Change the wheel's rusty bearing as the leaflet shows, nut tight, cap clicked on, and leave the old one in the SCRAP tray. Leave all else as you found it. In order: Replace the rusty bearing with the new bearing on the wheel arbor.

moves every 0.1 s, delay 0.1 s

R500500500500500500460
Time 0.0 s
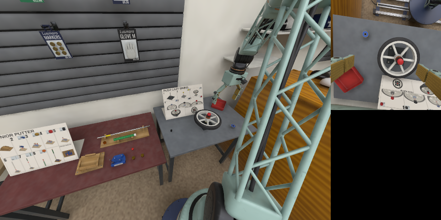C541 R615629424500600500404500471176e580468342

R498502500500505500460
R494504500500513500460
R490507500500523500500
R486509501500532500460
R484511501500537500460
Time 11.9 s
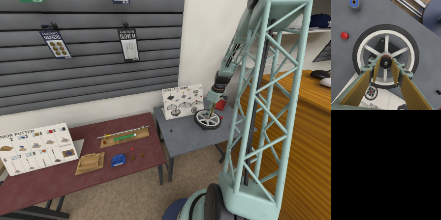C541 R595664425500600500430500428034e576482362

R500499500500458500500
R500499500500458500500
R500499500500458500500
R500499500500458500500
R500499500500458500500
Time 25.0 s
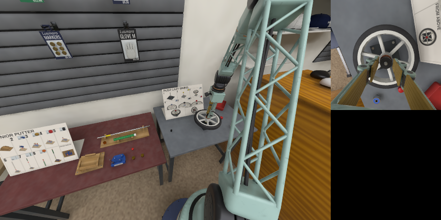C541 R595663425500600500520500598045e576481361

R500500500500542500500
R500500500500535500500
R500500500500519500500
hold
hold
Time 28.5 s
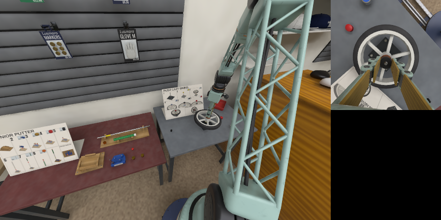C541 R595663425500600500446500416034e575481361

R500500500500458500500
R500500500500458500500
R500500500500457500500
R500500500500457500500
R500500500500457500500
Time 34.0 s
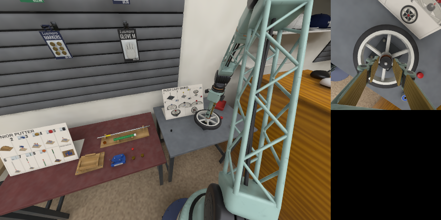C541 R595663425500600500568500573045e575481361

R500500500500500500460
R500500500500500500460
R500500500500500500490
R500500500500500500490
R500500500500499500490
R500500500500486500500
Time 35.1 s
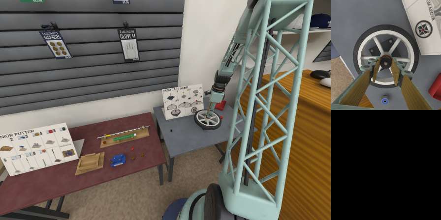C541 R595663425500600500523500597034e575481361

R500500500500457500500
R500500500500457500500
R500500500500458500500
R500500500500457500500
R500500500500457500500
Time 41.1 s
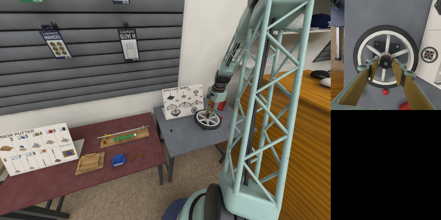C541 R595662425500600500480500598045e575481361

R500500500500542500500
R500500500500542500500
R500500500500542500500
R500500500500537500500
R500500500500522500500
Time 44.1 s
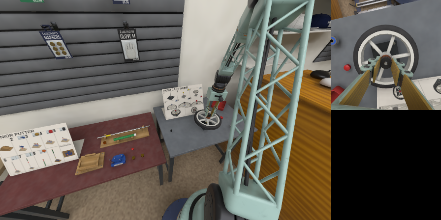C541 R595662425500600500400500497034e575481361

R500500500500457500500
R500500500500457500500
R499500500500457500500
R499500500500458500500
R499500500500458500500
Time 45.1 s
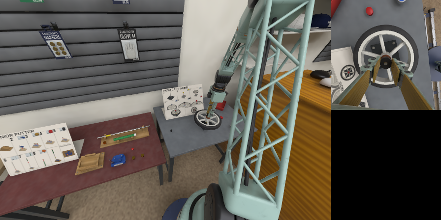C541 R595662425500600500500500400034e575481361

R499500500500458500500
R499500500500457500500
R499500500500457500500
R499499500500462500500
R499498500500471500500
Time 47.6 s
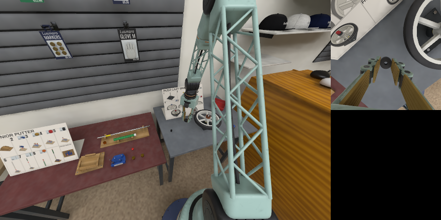C541 R546678421501600499583498445034e544484369

R501538500
R501524500502500501524
R501510500
hold
hold
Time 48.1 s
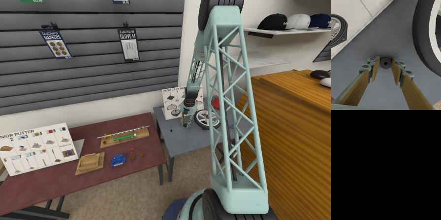C541 R546692421500600500583500445045e545496381

hold
hold
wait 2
R500487500
R500472500
R500452500
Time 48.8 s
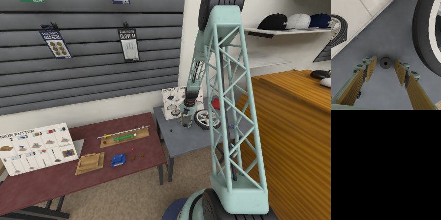C541 R546690421500600500583500445059e545495379

R503441500
R514438501499501500500
R528444502499502500500
R545460505
R558473505499503500500
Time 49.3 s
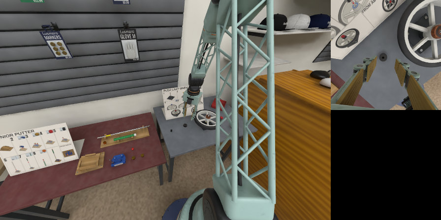C541 R551663422500600501583501444058e548477361

R566484507499504500500
R567488506
R567492506499503499500
R563500505499503498500
R544521504
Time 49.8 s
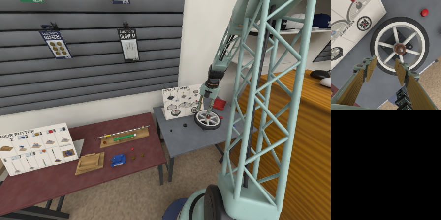C541 R583653424498600500580502440058e567474355

R523539502500501498500
R507540501
R503527500501501498460
R500512499501500498460
R500505500501500498460
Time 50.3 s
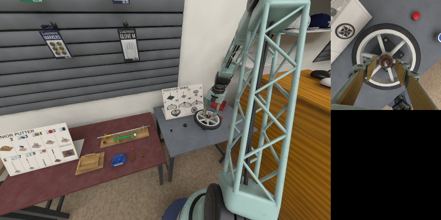C541 R595666425499600500579501438059e577483363

hold
R500500500500500500460
R500500500500500500490
R500500500500500500490
R500500500500500500490
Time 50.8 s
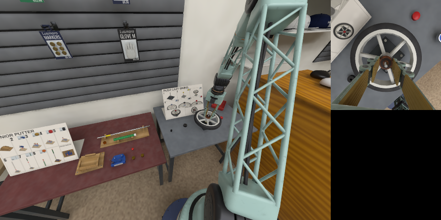C541 R595668425500600500579500438039e576484364

hold
hold
hold
hold
R500494500
R500487500
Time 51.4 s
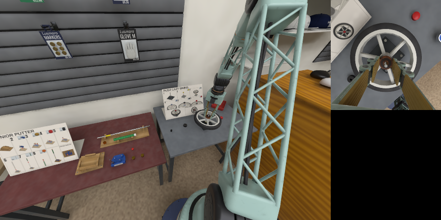C541 R595668425500600500579500438039e576484364

R500474500
R500463501
R500450500
R502444503
R512455515499501500500
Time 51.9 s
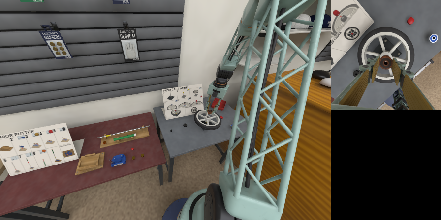C541 R595650425500600501579500438039e573475355

R523473530
R532496543498502501500
R536508549
R538514551501502499500
R538515551502502499500
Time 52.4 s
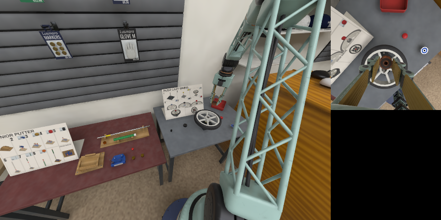C541 R609642443499600498577499436039e578479357

R537515550503502499500
R538515551503502498500
R538515551503502498500
R537515551503502498500
R537516551503502499500
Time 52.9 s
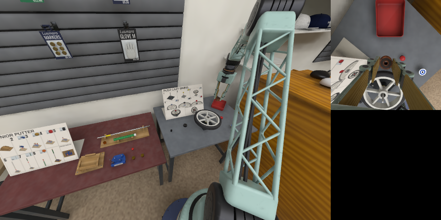C541 R628648468499600498575499433039e590500375

R537516550503502499500
R536518548503502499500
R534522545503502498500
R528533537
R520544528
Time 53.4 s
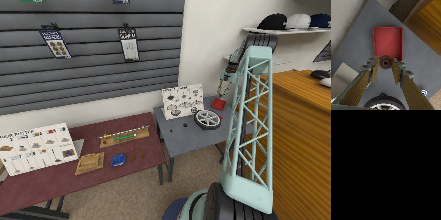C541 R646656492499600498572500431039e602530390

R512545516
R505535507502501499500
R501518501
R500507500
hold
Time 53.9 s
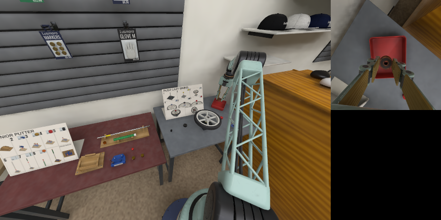C541 R650673497500600499572500430039e606548396

hold
hold
hold
R500510500
R500520500
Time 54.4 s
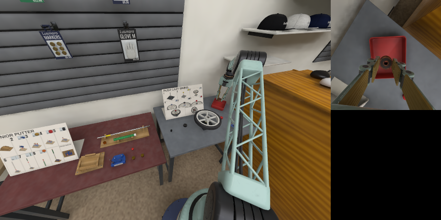C541 R650673497500600500572500430039e606547396

R500530500
R500531500
R500525500
R500517500501500499519
R500507500
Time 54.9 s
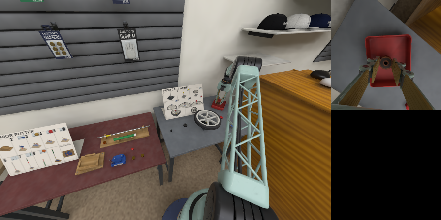C541 R650687497500600499572500430039e607555398

hold
hold
hold
hold
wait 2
R500488500
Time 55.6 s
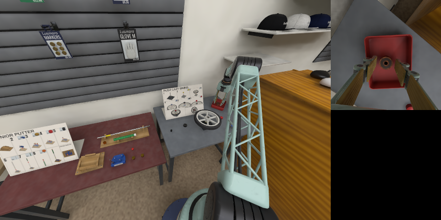C541 R650687497500600500572500430058e606555399

R500475498
R501460488
R501458475
R502469457499501501500
R503486445499502501500
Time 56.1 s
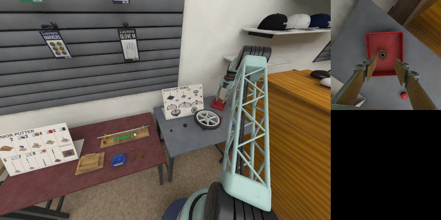C541 R651672491501600501572500430058e606541394

R504499438499503501500
R503499436
R503499436498502501500
R503500437497502501500
R504500437497503501500
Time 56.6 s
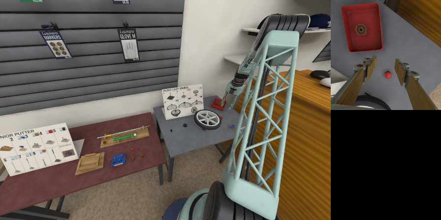C541 R652671459501600503569501427058e608514378

R504500436
R504500436497502501500
R503502438497502501500
R503506441497502501500
R503513446497502500500
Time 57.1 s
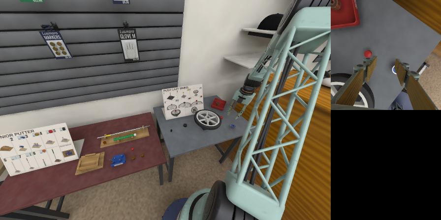C541 R653671427500600502566502425058e611498362

R502519463
R501521482
R501514496
R501506499
R500500500
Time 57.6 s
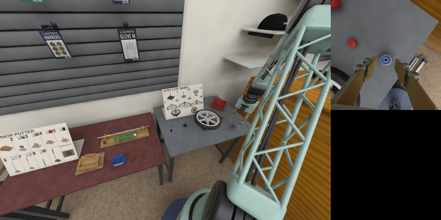C541 R654679414500600501565500424058e615497358

hold
hold
hold
R500511500
R500522500
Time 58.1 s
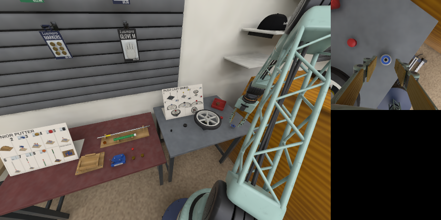C541 R654679414500600500565500424058e615497359

R500526500
R500520500
R500510500501501500500
hold
hold
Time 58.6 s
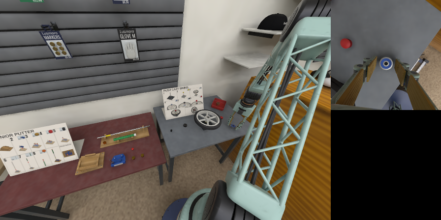C541 R654689414500600500564500423058e618504363

R500500500500500500460
R500501500500500500460
R500500500500500500460
R500500500500500500460
R500500500500500500460
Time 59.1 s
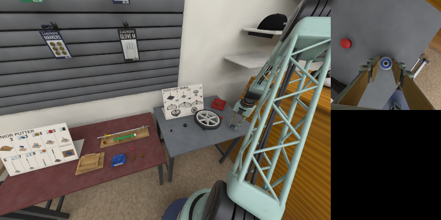C541 R654688414500600500564500423039e618504363

hold
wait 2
R500488500
R500473500
R500454500
R498443500
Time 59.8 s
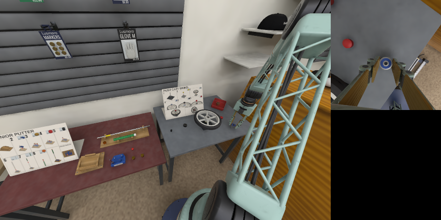C541 R654684414500600500564500423039e616500361

R489439502499499501500
R478443504499498501500
R461460507499497500500
R447475510499497500500
R438486512499497500500
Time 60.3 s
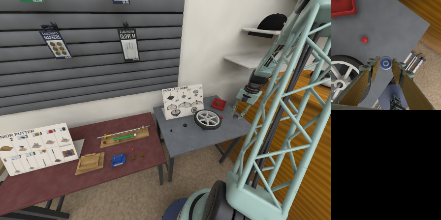C541 R645657415500600501566500425039e603482350

R436490512499496501500
R437491512499496502500
R437492511499496503500
R438492511500496503500
R441494510500496502500
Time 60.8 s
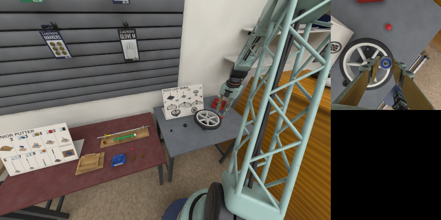C541 R614651421502600500570498429039e583476352

R457502508
R475510505500499502500
R490511502
hold
hold
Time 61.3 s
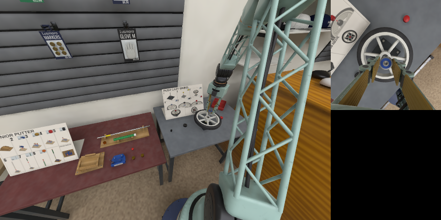C541 R595652425501600500573499432039e573475355

hold
R500505500
R500511500
R500517501
R500519500
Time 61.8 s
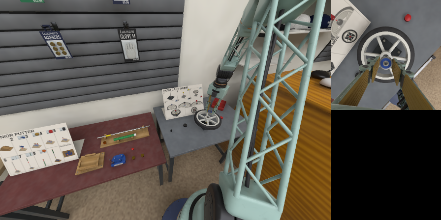C541 R595655425500600500573500431039e574476356

R500523500
R500526500
R500522500
R500516500
R500507500
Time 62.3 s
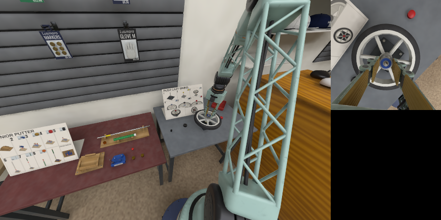C541 R595666425500600500573500431039e576483363

R500502500
hold
hold
R500502500500500500519
hold
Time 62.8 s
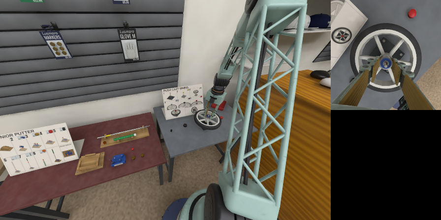C541 R595668425500600500573500431039e576484364

hold
hold
R500500500
hold
R500492500
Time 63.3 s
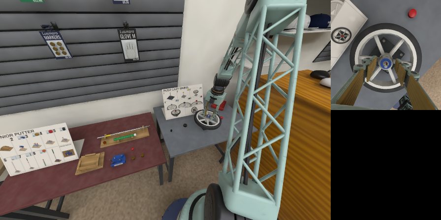C541 R595668425500600500573500431058e576484364

R500479500
R493465499500499500500
R480458499499498500500
R462468497499497500500
R445490495499496500500
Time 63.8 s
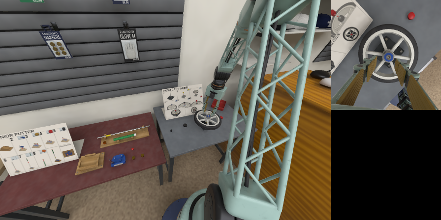C541 R590654425500600501574500433058e572477357

R435509494499495500500
R432516494499495501500
R434518494500495501500
R437524494500496502500
R449537495499496502500
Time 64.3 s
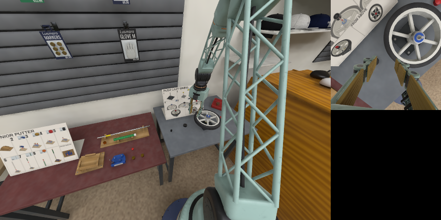C541 R558659423502600501579499439058e553474358

R469551497
R486554499
R495545499
R499526499
R500511500
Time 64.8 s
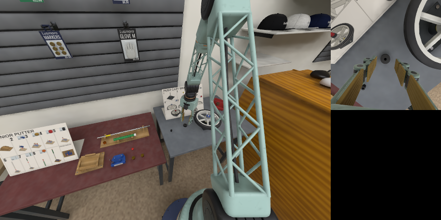C541 R546681421501600499581498441058e544488373

R500503500501500501500
hold
hold
R500511499
R500521499
